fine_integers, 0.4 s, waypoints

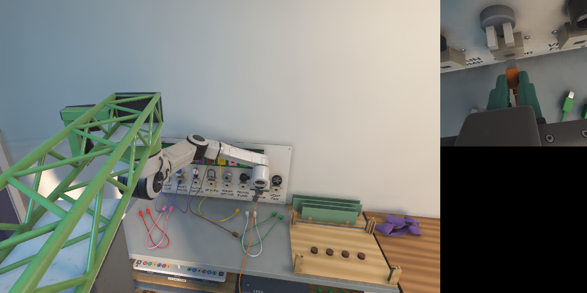R 813 -469 114, 60 -12 -79, -21 -98 -1, 15. Base. Camera -387 -212 930, 91 -4 -42, -4 -100 0
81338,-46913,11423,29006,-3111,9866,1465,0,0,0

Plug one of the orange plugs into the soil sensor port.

81526,-46875,11499,28982,-3089,9839,0,11,-2,0
